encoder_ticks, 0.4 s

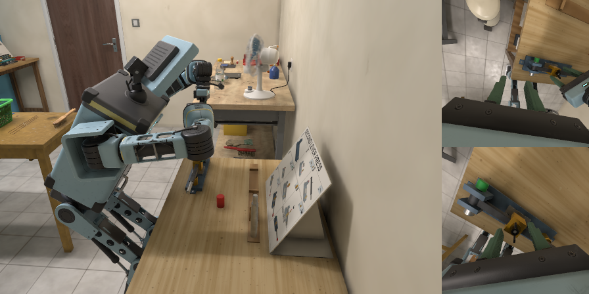R joints 130 5 -89 110 -83 89 -122, 354 56 91, 0 0 -100, 74 -67 0, 52. L joints 140 71 -76 131 -60 98 -114, 354 268 209, 0 -19 -98, 0 -98 19, 39. Torso joints 325. Base. Camera 569 -1184 732, -8 90 -43, 100 9 -1
3523,2100,1038,3304,1106,3061,663,52,3639,2851,1180,3535,1361,3167,749,39,325,0,0,2048

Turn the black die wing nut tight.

3528,2099,1033,3304,1110,3056,646,12,3640,2851,1180,3535,1361,3167,749,39,325,0,0,2048
